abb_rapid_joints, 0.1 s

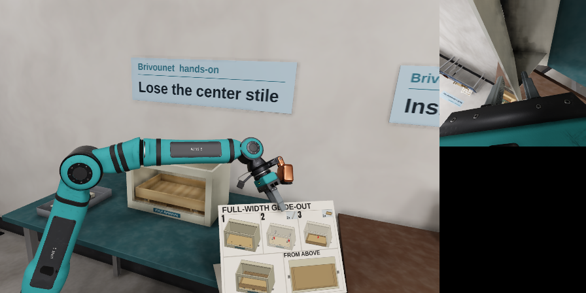R joints 68 14 76 -32 66 3, 278 -812 250, -29 -55 -78, 82 28 -50, 36. Base. Camera -608 -729 687, 96 15 -26, 16 -99 4
MoveAbsJ [67.7,14.5,75.6,-31.6,66.2,3.2], vmax, fine, tool0;
g_MoveTo 36.4;
Set_base [0.0,0.0,0.0];

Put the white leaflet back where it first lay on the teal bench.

MoveAbsJ [67.9,14.6,75.9,-31.6,65.7,3.3], vmax, fine, tool0;
Set_base [0.0,0.2,0.0];
